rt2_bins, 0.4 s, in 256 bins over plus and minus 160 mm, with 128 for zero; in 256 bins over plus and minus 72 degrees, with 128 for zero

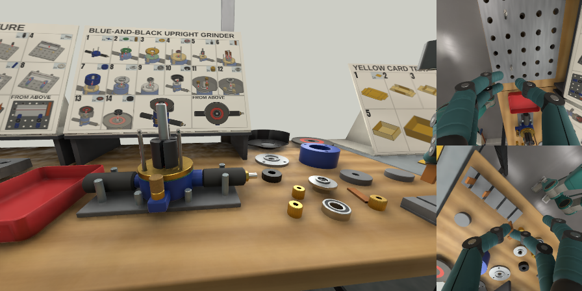R 344 -315 84, -1 0 -100, -69 72 1, 24, tips 0 -6 144, 12 64 147, -12 7 145. L 372 452 195, 0 0 -100, 98 -17 0, 19, tips 0 19 145, 12 -18 146, -12 -18 147. Base. Head -6 16. Camera 190 -10 148, 96 -10 -27, -11 -99 0

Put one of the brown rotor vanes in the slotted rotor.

0 147 192 153 128 128 128 235 128 128 128 128 128 128 128 128 128 128 128 128 128 128 128 216 128 128 128 128 128 128 128 128 128 128 128 128 128 128
